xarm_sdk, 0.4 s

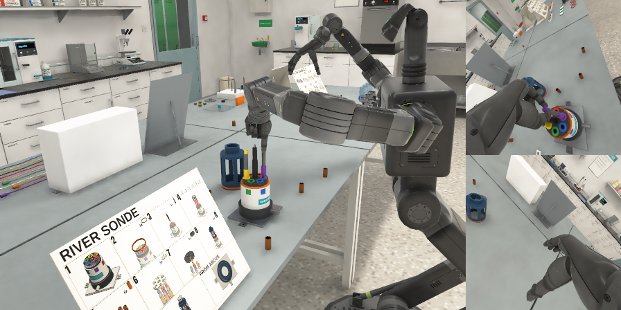R 382 -440 386, 0 0 -100, 100 0 0, 96, tips 15 -12 123, 21 106 124, 4 106 125, -13 107 122, -28 104 102. L 441 123 233, 0 0 -100, -26 96 0, 1, tips 15 -35 124, 16 -57 126, 7 -45 65, -10 -42 58, -22 -41 52. Base. Camera 199 1235 626, 28 -90 -34, -96 -28 -3
right.set_servo_cartesian([381.8, -439.8, 385.9, -179.9, -0.2, 90.1])
right.set_gripper_position(850)
right.move_thumb(15.0, -12.0, 123.1)
right.move_index(21.1, 105.7, 124.2)
right.move_middle(4.0, 106.2, 125.3)
right.move_ring(-12.5, 106.7, 121.6)
right.move_little(-28.1, 104.4, 102.2)
left.set_servo_cartesian([441.0, 122.6, 233.3, -180.0, 0.0, -164.7])
left.set_gripper_position(13)
left.move_thumb(15.2, -34.5, 124.4)
left.move_index(15.8, -57.1, 125.9)
left.move_middle(6.5, -44.7, 64.9)
left.move_ring(-10.4, -41.8, 57.9)
left.move_little(-21.7, -41.1, 52.1)
base.move(0.0, 0.0, 0.0)

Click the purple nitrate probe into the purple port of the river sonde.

right.set_servo_cartesian([381.5, -440.0, 386.1, -179.9, -0.1, 90.1])
left.set_servo_cartesian([440.6, 123.3, 227.8, -180.0, 0.0, -164.7])
left.set_gripper_position(0)
left.move_thumb(17.2, -48.6, 120.3)
left.move_index(17.8, -43.2, 120.9)
left.move_middle(6.5, -44.8, 64.8)
left.move_ring(-10.1, -41.6, 58.2)
left.move_little(-21.1, -40.3, 52.6)
base.move(0.0, -0.2, 0.0)
